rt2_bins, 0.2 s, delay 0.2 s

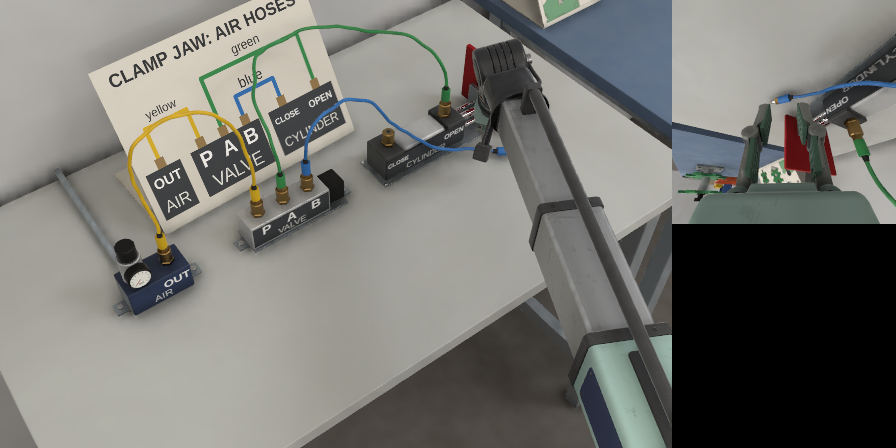R 491 -753 100, 0 -34 -94, 100 7 -2, 32. Base. Camera 275 304 1097, 30 -58 -76, -91 -42 -3

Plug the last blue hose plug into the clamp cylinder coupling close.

0 123 112 122 132 124 73 171 128 128 128
